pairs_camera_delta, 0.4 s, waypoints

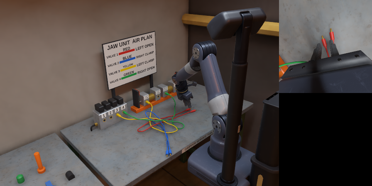R 321 81 1677, 35 77 53, 47 35 -81, 28. Base. Camera 868, -7 -90 -43

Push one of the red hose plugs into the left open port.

position x=-1 y=+25 z=+18 rotation rx=+0.1 ry=-0.6 rz=-0.4 | base forward=+0 left=+0 turn_left=+0.0
